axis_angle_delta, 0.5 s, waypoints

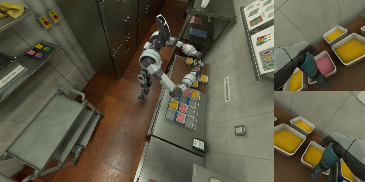R 725 69 60, 1 -1 -100, 100 0 1, 111, tips 21 -8 153, 30 124 155, 5 124 154. L 723 368 61, -1 1 -100, -100 -1 1, 111, tips 21 8 154, 30 -123 155, 6 -124 155. Base. Camera 157 -1013 1288, -15 44 -89, 93 37 3

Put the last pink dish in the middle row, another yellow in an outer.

right position: 0.0 0.1 0.0; gripper: 10.4; thumb: 0.1 0.4 0.0; index: 0.0 -0.4 0.0; middle: 0.0 -0.5 0.0
left position: 0.1 0.1 -0.1; gripper: 10.5; thumb: 0.0 -0.3 0.0; index: 0.0 0.4 0.0; middle: 0.0 0.5 0.0
base: 0.0 0.0 0.0
